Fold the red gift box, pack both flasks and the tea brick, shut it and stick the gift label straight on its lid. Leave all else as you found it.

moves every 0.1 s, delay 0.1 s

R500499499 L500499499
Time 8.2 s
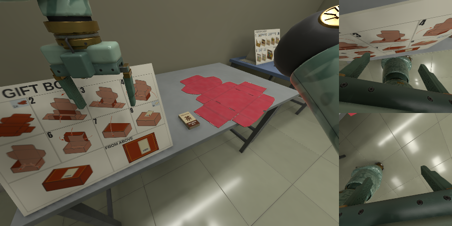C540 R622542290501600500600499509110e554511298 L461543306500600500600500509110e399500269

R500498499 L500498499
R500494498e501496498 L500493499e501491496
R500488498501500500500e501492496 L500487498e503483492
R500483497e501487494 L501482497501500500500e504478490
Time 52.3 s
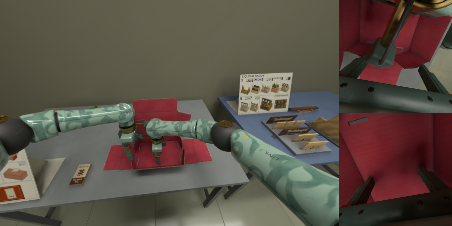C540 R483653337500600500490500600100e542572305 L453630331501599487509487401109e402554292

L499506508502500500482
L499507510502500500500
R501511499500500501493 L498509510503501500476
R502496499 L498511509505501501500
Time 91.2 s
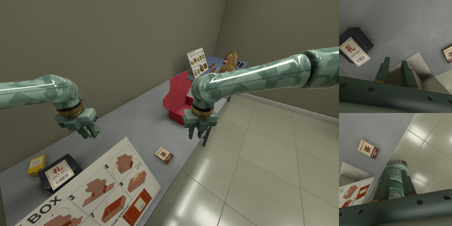C540 R525596321500600500599500511026e590518300 L417597325500600500599500510025e375528267

R500524500e501522506 L500525500e495532503
R500523500e501523506 L500524500499500500500e495532503
R500521500e501521506 L500521500e495531503
R501519500500500500500e501520505 L500518499e494530501
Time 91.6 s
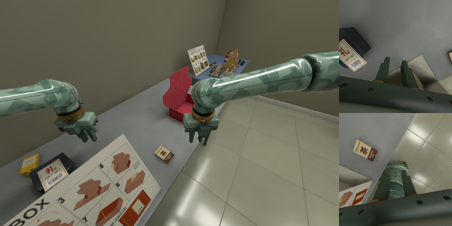C540 R525598318500600500599500511026e591518299 L417599321500600499599500510025e374532264

R500514499e502517504 L500513499501500500500e494527501
R500506498e502509502 L500506499e496518500
L500500499e498507499
R500498499
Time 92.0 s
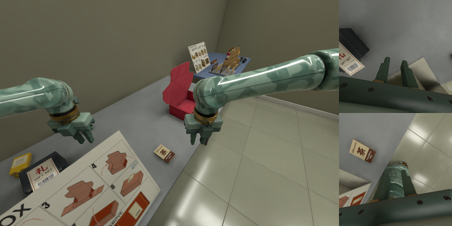C540 R526595314500600500599500511026e592517297 L417596317500600500599500510025e372535261

hold
hold
L484503496501496500509
L466505491502493500519
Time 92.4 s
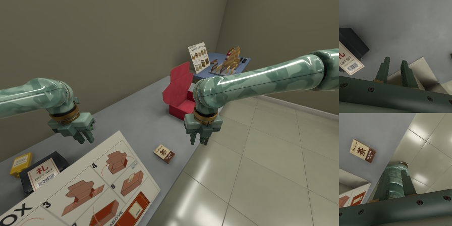C540 R526595314500600500599500511026e592517298 L417596318500600500599500510025e372536261

L454506487502492500500
L448507486502491501509
L443508485502491501500
L439508484502492501509
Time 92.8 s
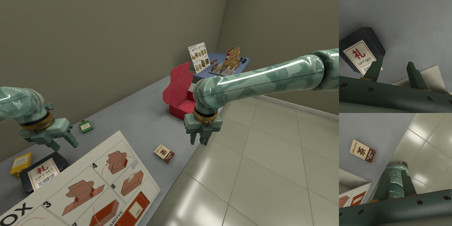C540 R526595314500600500599500511026e592517298 L395600312500600503597500524053e365539247

L436509483502492502500
L434510483502492502509
L434509483502492501500
L434509483502491501510
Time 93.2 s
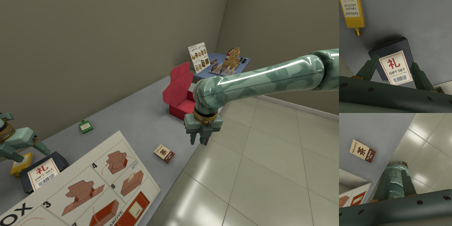C540 R526595315500600500599500511026e592517298 L370603306498600506594500534071e361543231

L435512485502491502500
L439515491502492502503
L447521502502492502500
L458527513503492502500
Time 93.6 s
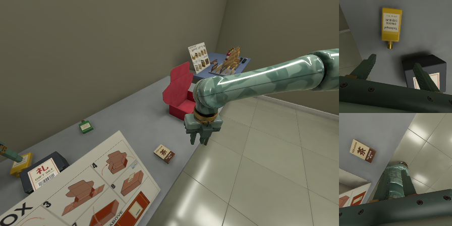C540 R526595315500600500599500511026e592517298 L338610300496600509588499548084e360544226

L472529521503492503500e505503532
L486527523502492503500
L495515517
L500505507501498501500
